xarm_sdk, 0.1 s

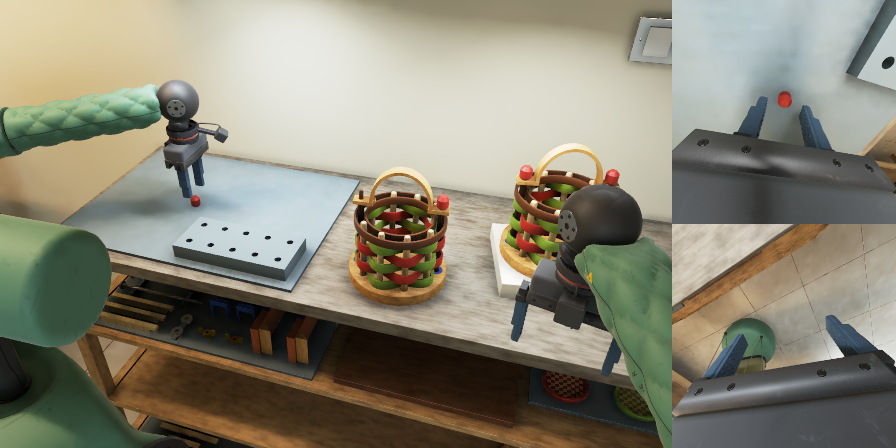R 524 -486 138, 0 0 -100, 0 -100 0, 110. L 677 363 59, 0 0 -100, -97 -26 0, 46. Camera -93 -517 718, 70 44 -57, 53 -85 -1
right.set_servo_cartesian([524.5, -485.9, 138.4, 180.0, 0.1, 0.0])
right.set_gripper_position(850)
left.set_servo_cartesian([677.1, 363.2, 59.2, -179.9, -0.1, -75.0])
left.set_gripper_position(357)

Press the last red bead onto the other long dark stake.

right.set_servo_cartesian([524.6, -486.0, 138.3, 180.0, 0.2, 0.0])
left.set_servo_cartesian([676.9, 362.6, 53.6, -179.9, -0.1, -75.0])
